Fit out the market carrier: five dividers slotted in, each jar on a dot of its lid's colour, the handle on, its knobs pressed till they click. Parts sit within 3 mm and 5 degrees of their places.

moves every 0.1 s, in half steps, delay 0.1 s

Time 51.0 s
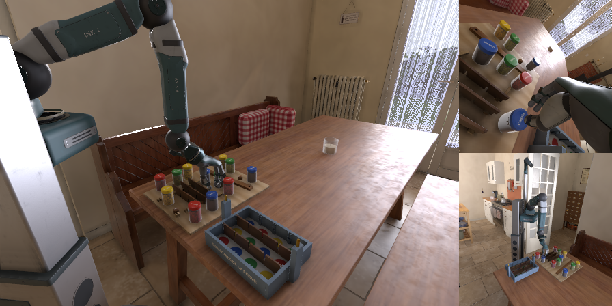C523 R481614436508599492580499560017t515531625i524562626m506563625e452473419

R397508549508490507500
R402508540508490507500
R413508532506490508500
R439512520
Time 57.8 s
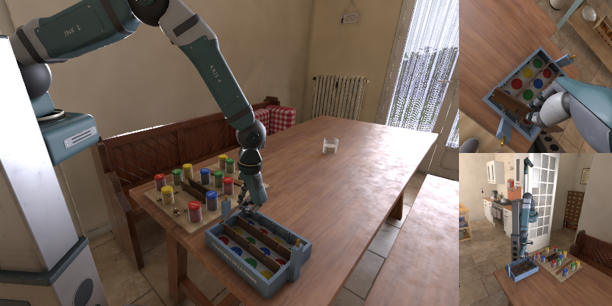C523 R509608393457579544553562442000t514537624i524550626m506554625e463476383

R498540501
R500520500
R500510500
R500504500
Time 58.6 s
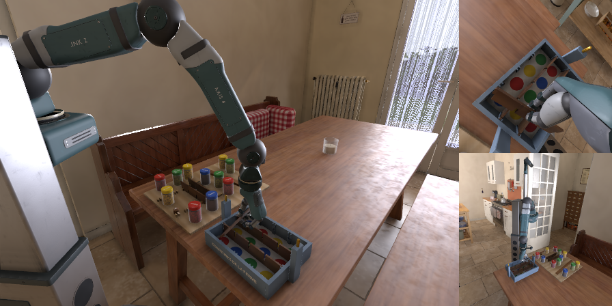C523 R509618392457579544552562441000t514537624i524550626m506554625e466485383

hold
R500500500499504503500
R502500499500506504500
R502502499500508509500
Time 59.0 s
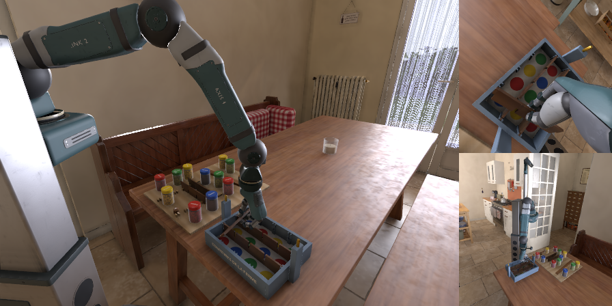C523 R509618393457578545551562440000t514537624i524550626m506554625e466485383

R502502499499510512500
R503502501499512512500
R503504501499510512500
R502504499498508510500
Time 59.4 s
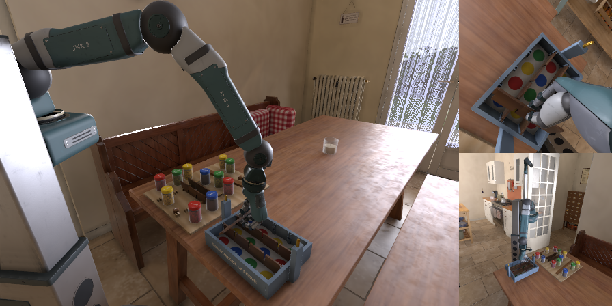C523 R510619393454575548541565437000t514537624i524550626m506554625e467488383

R504502498499508507500
R502504499
R500506500
hold
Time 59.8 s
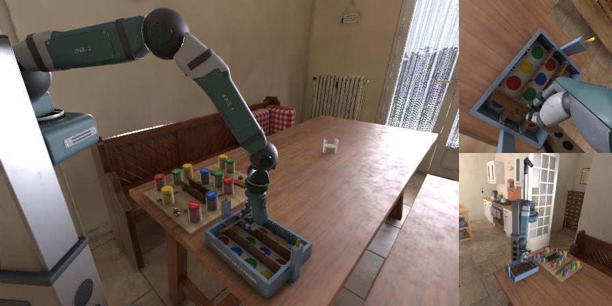C523 R510620393453573549536567435000t514537624i524550626m506554625e468491383

R500502500500500500500
hold
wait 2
R500504500
R499510498
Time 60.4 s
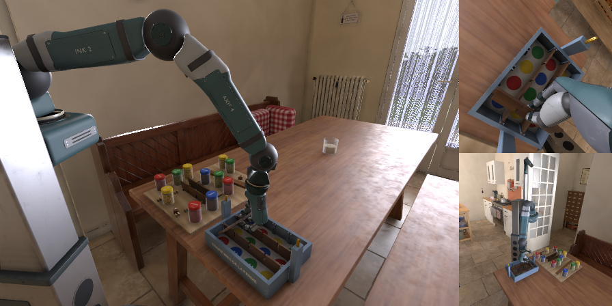C523 R510620393453573549536567435000t514537624i524550626m506554625e468492383

R499512498
R500512500
R500510500
R501508502
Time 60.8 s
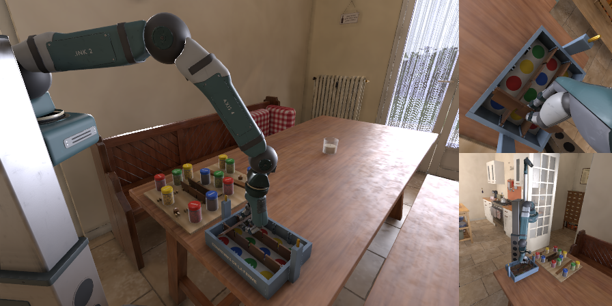C523 R510622392453573549536567435000t514537624i524550626m506554625e468493383

R504506503
R504504505
R502506504
R501508502
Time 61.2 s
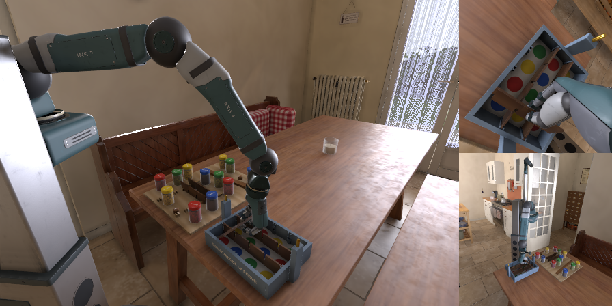C523 R511624393453573549536567434000t514537624i524550626m506554625e468495383

R500510500
R500510500
R499510498
R496508497
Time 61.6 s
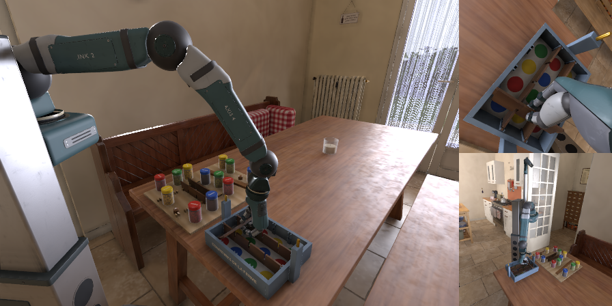C523 R511626393453573549535567435000t514537624i524550626m506554625e469497383

R496506495
R496502495
R498502496
R501504497
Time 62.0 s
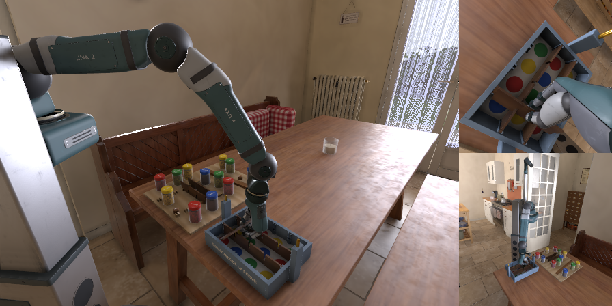C523 R510627392453573549536567435000t515537624i524551626m506554625e469498383

R504504498
R504502498499502498500
R504500498499508489500
R501500497499514478500
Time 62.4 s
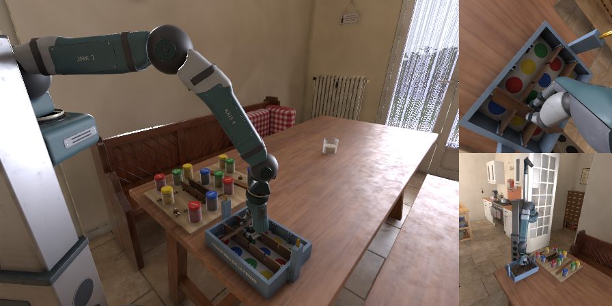C523 R511627392453573549536567434000t514537624i524550626m506554625e469498382

R498498496499514474500t505517495i499497499
R496498497501510473500
R496500497501508473500
R495500498501506473500
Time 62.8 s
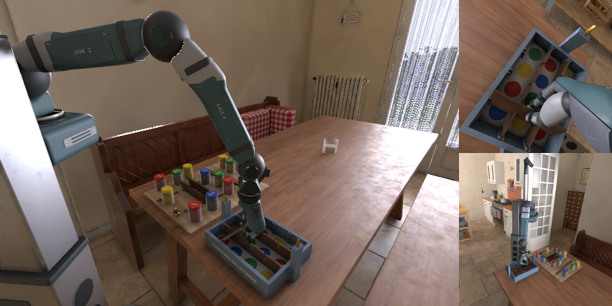C523 R511627392470580552540560431000t514536625i524550625m506553624e468491382

R496502500501502473500t505518494m500497499
R496502500500498471500
R496502500499498470500
R496504502499496470500
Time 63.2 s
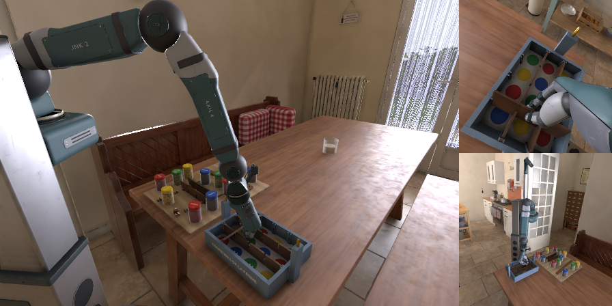C523 R510627392487584553550552431000t515536625i524551626m506552624e467487382

R496504502499492470500
R495504503497490470500
R495504504495488471500
R497506504494486474500t502517494i498494498m500499499
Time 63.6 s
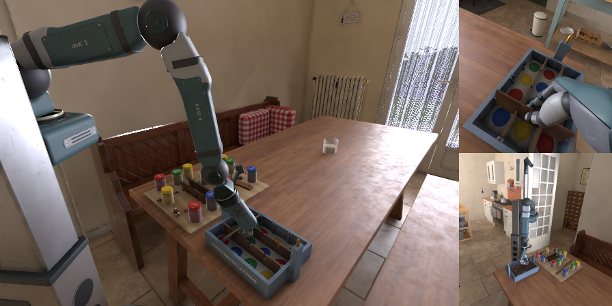C523 R510627392502586551563539433000t516536625i524552626m506552624e467487383

R497506504494486478500
R497508504493488481500
R497508504492488484500
R497508504492486484500
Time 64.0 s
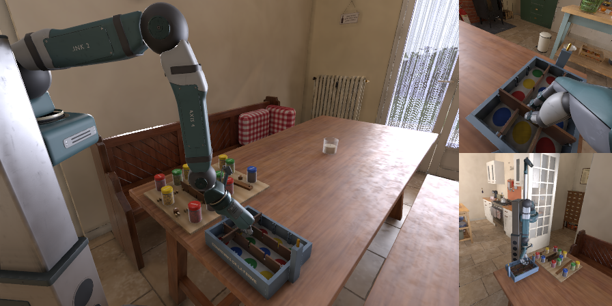C523 R510628393511587548574525438000t517536625i524552626m506551624e467489383

R498510505489484481500t500517493
R498512505488482479500m500500501
R498514505490486483500
R498516505494492487500
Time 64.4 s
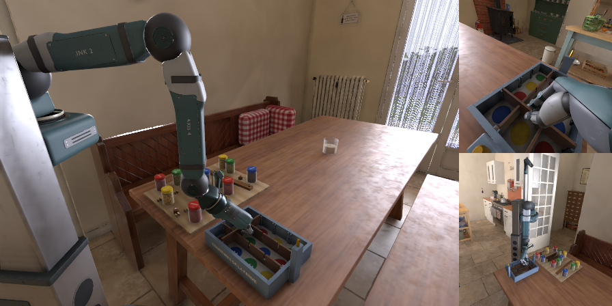C523 R509630393518588543583510445001t517537625i524553627m506551624e468494383

R500516504497496493500t499517494m500497498
R500512504
hold
hold
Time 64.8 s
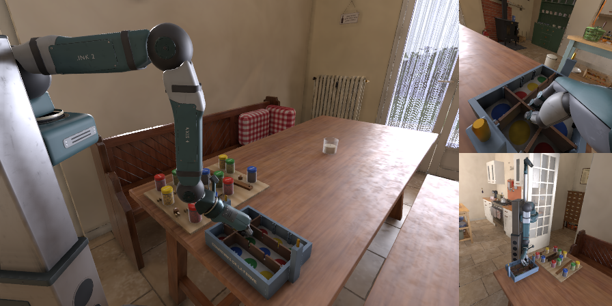C523 R509632393522588541585503448000t518537624i524554627m506550624e469498384

Rt497517494i498492497m500499500
hold
R500500500500500500500
hold
R501502502
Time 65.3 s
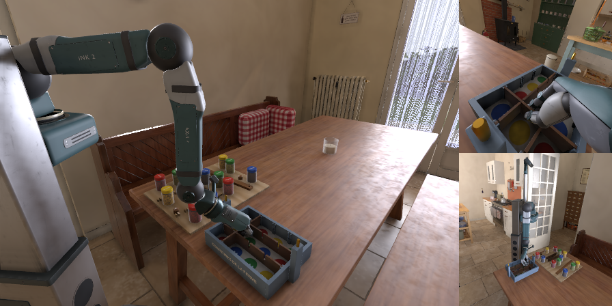C523 R509632393522588541585503448000t518537625i524553626m506550624e469498384

hold
R500500500500500500500
Rt496517494
hold
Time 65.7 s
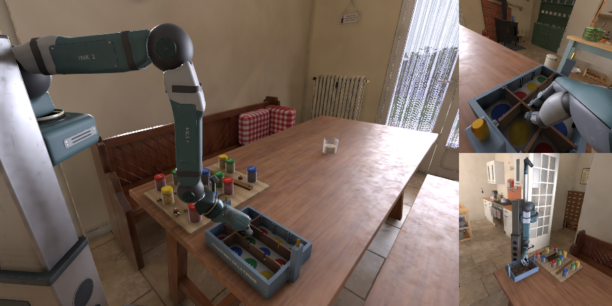C523 R509631393522588541585503448000t517536625i524553626m506550624e469498384

hold
Rt496516494i500496498m500500499
Rt498508498i500497500
Rt500499500i500501500m500501500
Rt500498500i499502501m500502501
Rt500496500i499503500m500504501
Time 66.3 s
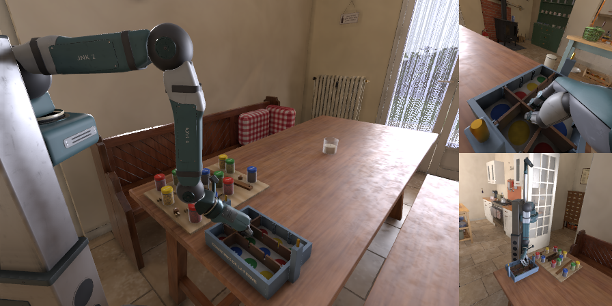C523 R509631393522588541585503448002t517536625i524554627m506551623e469498383

Rt499493499i499513500m500509501
Rt498493499i500511499m500509501
Rt498498500i500506499m500507501
Rt499502500i500499499
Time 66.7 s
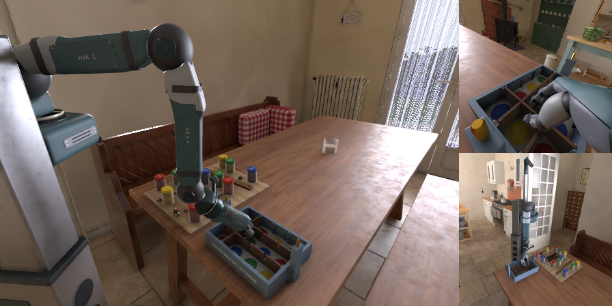C523 R509632393522588541585503448017t517529624i523564627m506558624e469498383

R501496502t499503500
R499488503499498503500m500501500
R499468503
R499444503
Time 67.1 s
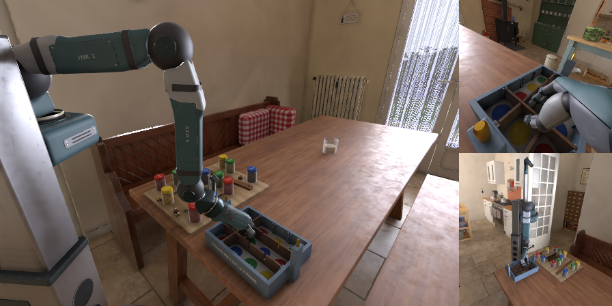C523 R509631393521589541586503448016t515531624i523563626m506562625e469497384

R498418505
R496400511498496501500
R491402528496488500500
R483418552492478502500
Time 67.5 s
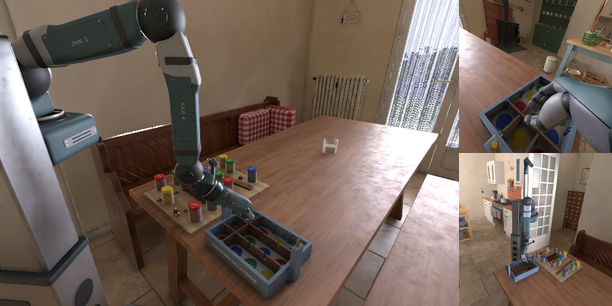C523 R509615394520589541586504450016t515531624i523563626m506562625e465481384

R474446572487470502500
R470474581486464502500
R464498583486464502500
R463508581487464500500
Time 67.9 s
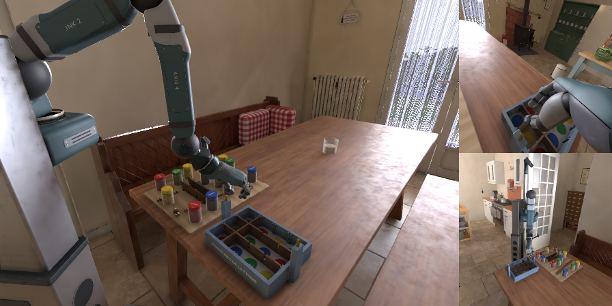C523 R504603407512592537594501467016t515531624i523563626m506562625e458468392

R460514579487464500500
R456516576487464500500
R453516573487464500500
R452516571487464500500
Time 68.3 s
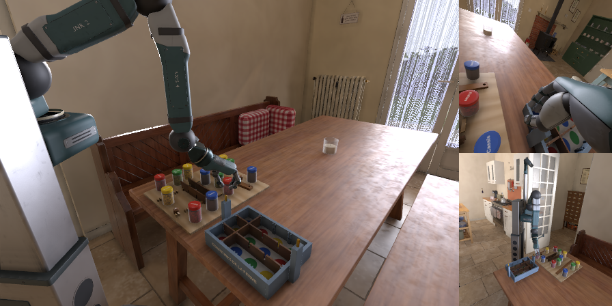C523 R495605422503596529600499493016t515531624i523563626m506562625e456469403

R448516569488464497500
R447516567488464497500
R444516564488464497500
R443514562488464497500
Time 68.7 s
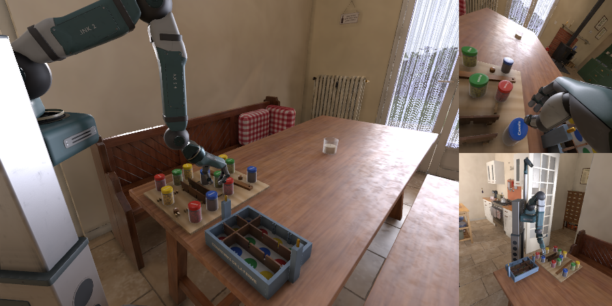C523 R485609435499598519598498519016t515531624i523563626m506562625e453471414

R441514559488464497500
R442516554488464497500
R440516551488464494500
R437516550488464494500
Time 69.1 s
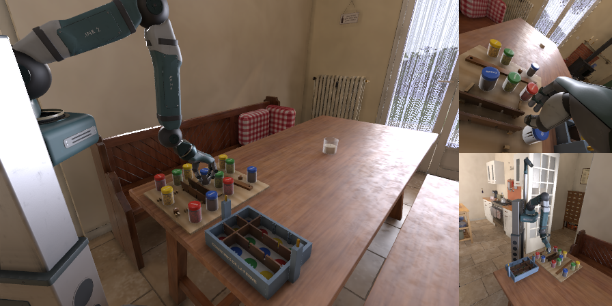C523 R473612446497600509590498544016t515531624i523563626m506562625e449472424

R441514543489466496500
R448514536491470495500
R461518525495480498500
R476524516497488499500
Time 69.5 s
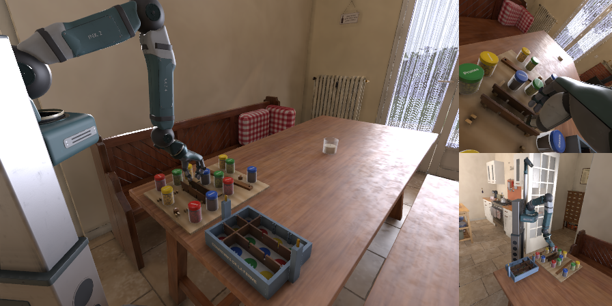C523 R462615455500600501576499565016t515531624i523563626m506562625e443475433

R491520509
R497514504
hold
R500504500
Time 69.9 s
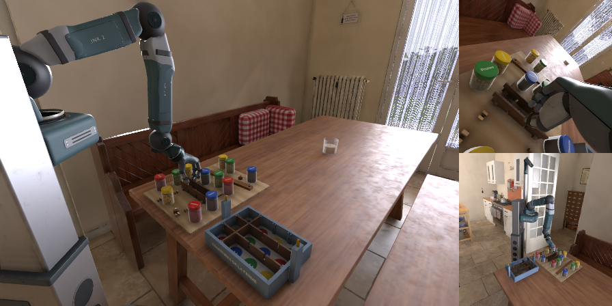C523 R459619456501600500572500569016t515531624i523563626m506562625e442478436

hold
hold
hold
R500508500
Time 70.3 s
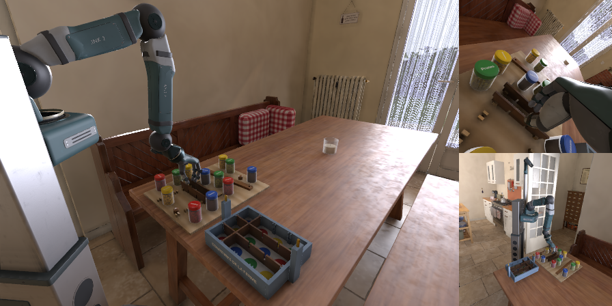C523 R459620457501600500572500569016t515531624i523563626m506562625e443479436

R500516500
R500530500
R501538502
R501538502
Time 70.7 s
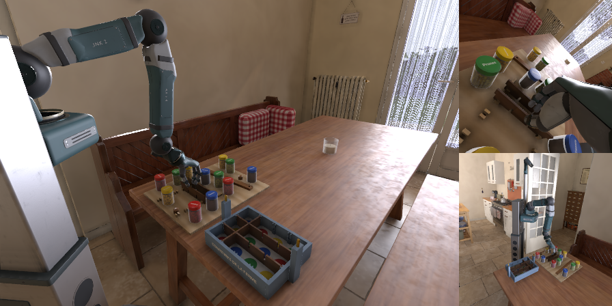C523 R459624457500600500572500569016t515531624i523563626m506562625e443482437

R503530501500500500500
R500522500
R500516500
R500508500
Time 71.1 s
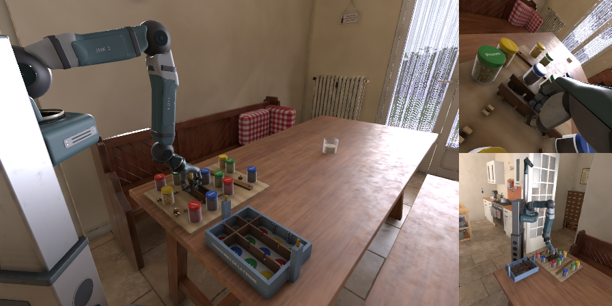C523 R459630457500600500572500569016t515531624i523563626m506562625e445489438

hold
hold
R500500500t500504500i501494499m500496500
hold
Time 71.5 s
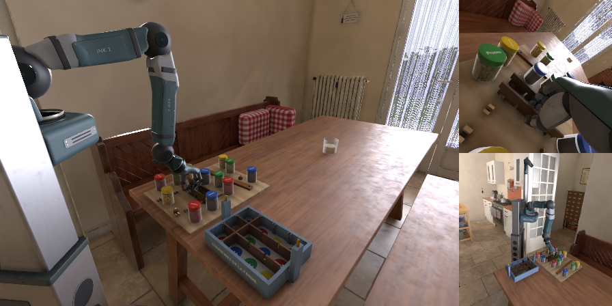C523 R459631457500600500572500569016t515531624i523563626m506562625e445490439

Rt500504500i500495500m500496500
Rt500504500i500496500m500496500
Rt500504500i500496500m500496500
Rt500504500i500495500m500496500
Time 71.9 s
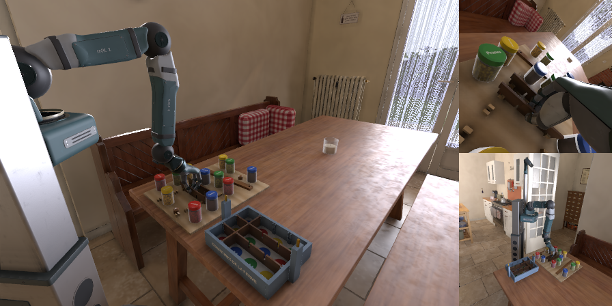C523 R459631457500600500572500569005t515536624i524556625m506557625e445490439

Rt500504500m500495500
Rt500501500i499499500m501500500
Rt500506498i499497499m500499499
Rt501511496i498495498m500497498
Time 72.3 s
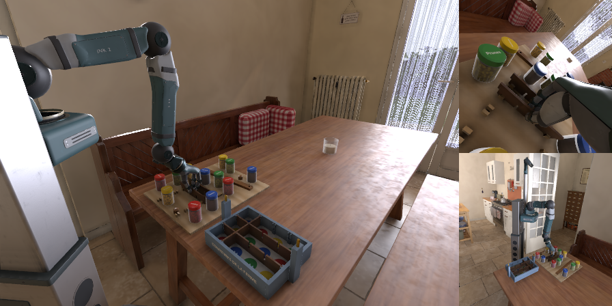C523 R459631457500600500572500569003t515537625i524554626m507555626e445490439

Rt501514495i498493497m499494497
hold
Ri499492497m499493497
hold
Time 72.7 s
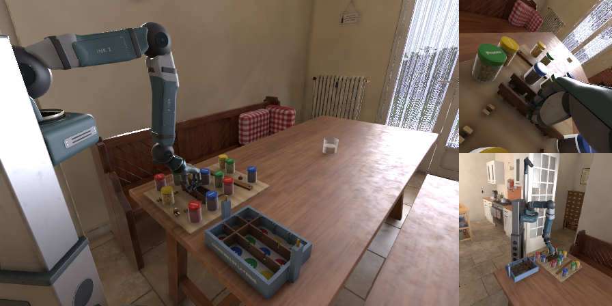C523 R459631457500600500572500569000t515539624i523554626m506554625e445490439

hold
R500488500
R500472500
R499448498
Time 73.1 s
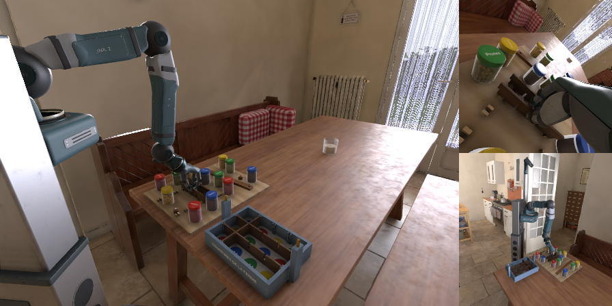C523 R459629457500600500572500569000t515539624i525554626m506554625e445490438

R500426500
R502406499
R505394497499504503500
R524394489497512508500
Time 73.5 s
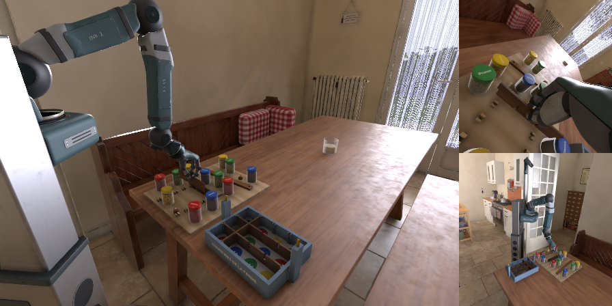C523 R459613457500600500573500569000t515539624i525554626m506554625e441475435

R541404479497520512500
R556430469497528517500
R564458463498534519500
R567482459498534519500
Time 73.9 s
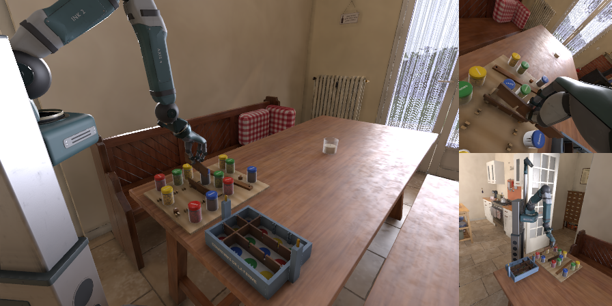C523 R468595452491600499582508556000t515539624i525554626m506554625e436456423

R567494455498534519500
R566500451498534519500
R566502447499536516500
R564502443499536516500
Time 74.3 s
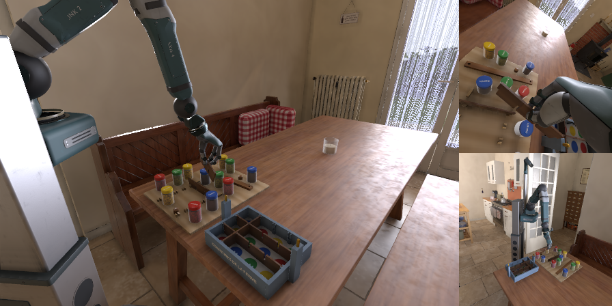C523 R480594443477597502592521533000t515539624i525554626m506554625e440454415

R560502441499536516500
R560502439499534516500
R556504436499534516500
R555504434499536516500
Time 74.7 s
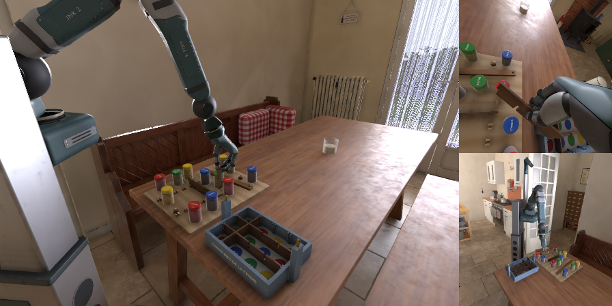C523 R492595432467594508594533509000t515539624i525554626m506554625e446456408

R552502431499536516500
R550502428499536516500
R547502427499536516500
R546502425499536516500
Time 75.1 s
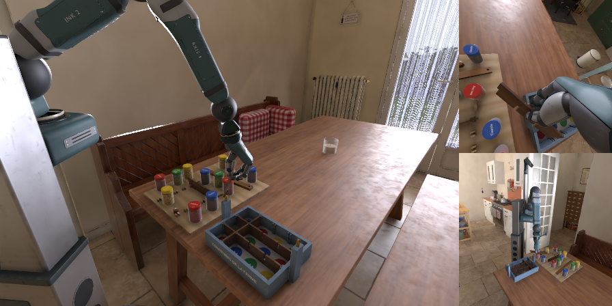C523 R503595418459589518588544484000t515539624i525554626m506554625e452460399

R544502424501536515500
R540504421501536515500
R538504420501534515500
R534510418501534515500
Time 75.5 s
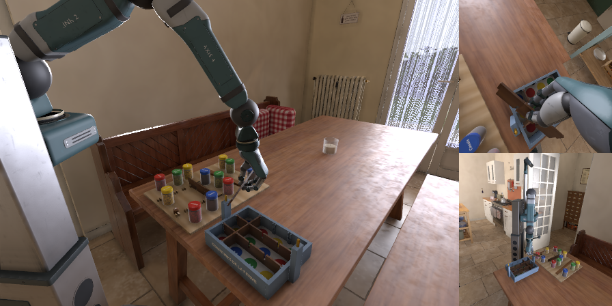C523 R512595403455584530575554462000t515539624i525554626m506554625e457465390

R531520417501536515500
R527544421501534515500
R522566430500530513500
R515578453500520509500
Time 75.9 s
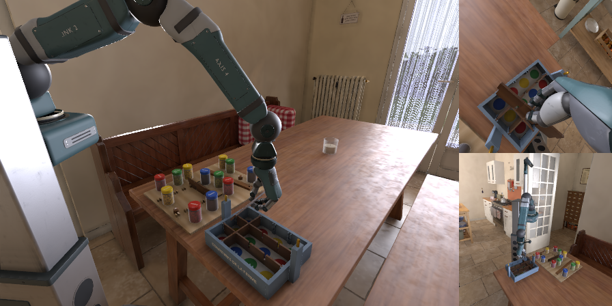C523 R518602386454579541557561446000t515539624i525554626m506554625e463475380

R507576477499510503500
R501560493
R499540498
R500520500500500500500
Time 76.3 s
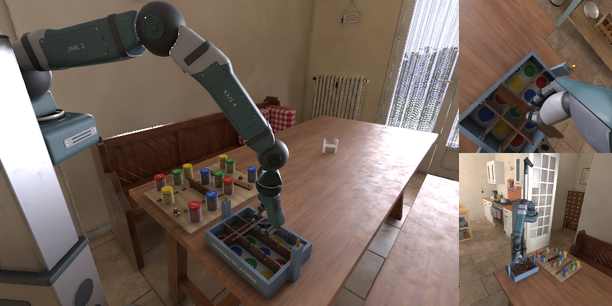C523 R519616381455578544552563442000t515539624i525554626m506554625e467489376

R498510501
R501504502
hold
hold
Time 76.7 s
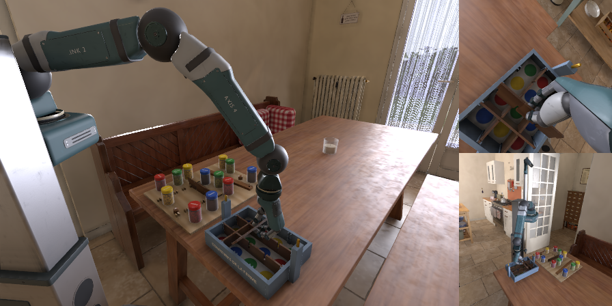C523 R519618382455577544551563442000t515539624i525554626m506554625e468492376

R500500500
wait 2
R500508500500504500500
R500516500500506500500
R500518500
R500516500
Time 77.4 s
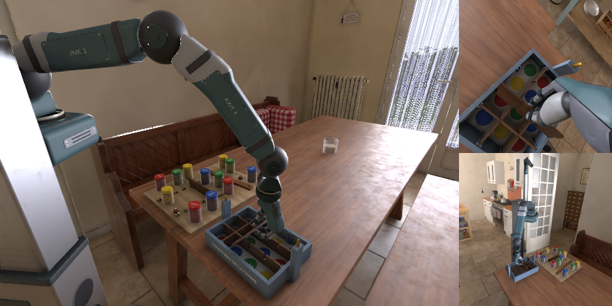C523 R519620382456578545550563441000t515539624i525554626m506554625e468494376

R500514500
R503510501
R504506503
R505504506
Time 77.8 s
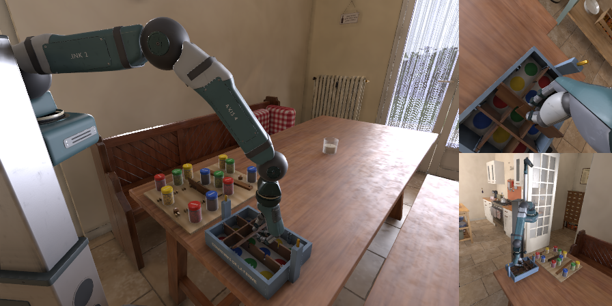C523 R520623382456578545550563441000t515539624i524553625m506554625e468496376

R504508505
R501510502
R499512498t503512496i497492497
R499512498
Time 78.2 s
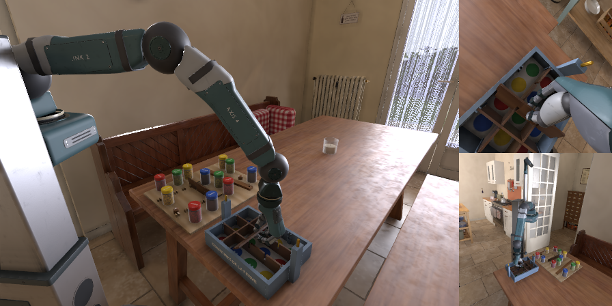C523 R520624382456578545550563441000t515539624i525553625m506554625e469498377

R499510498
R496506497
R496504495
R496504495
